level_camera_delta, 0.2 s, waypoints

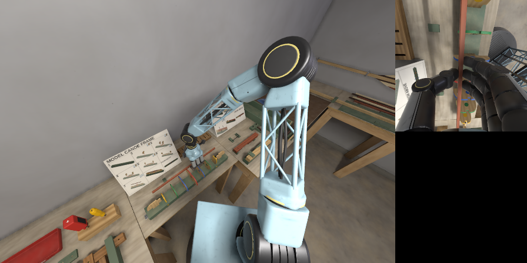R -23 785 431, 6 100 -5, 62 -8 -78, 3, tips 0 -16 175, 30 10 178, 0 10 178, -30 11 178. Base. Camera 951, 0 74 67, 100 0 0

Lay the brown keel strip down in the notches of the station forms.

R524516469499501501497t500523488i500487494m500486494r500488494 B500500500
